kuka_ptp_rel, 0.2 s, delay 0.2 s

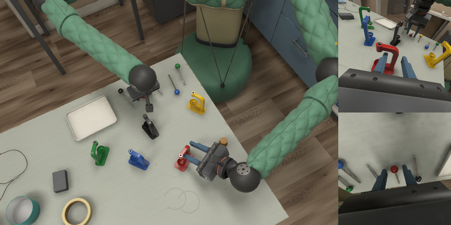R joints 93 40 -95 105 -83 103 -158, 720 -171 24, -23 -21 -95, 69 -73 0, 42. L joints 74 30 -71 67 142 -79 98, 915 57 66, -34 -88 -34, -93 36 0, 38. Torso joints 497. Camera 1240 146 1010, -42 -18 -89, -25 97 -8

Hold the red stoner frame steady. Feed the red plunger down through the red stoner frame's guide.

R: PTP_REL {A1 0.39, A2 -0.01, A3 -0.47, A4 0.03, A5 0.23, A6 -0.28, A7 -0.02}
L: PTP_REL {A1 0.08, A2 -0.04, A3 0.02, A4 0.00, A5 0.01, A6 0.00, A7 0.10}
SET_torso({t1 -1.7})
